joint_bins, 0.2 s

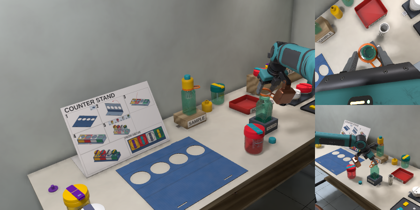R joints 34 -2 101 12 53 156, 648 -348 1000, 48 -12 -87, -25 -97 0, 57. Camera -263 613 1534, 83 -38 -41, -46 -88 -10

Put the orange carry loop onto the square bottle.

128 128 128 128 128 128 118
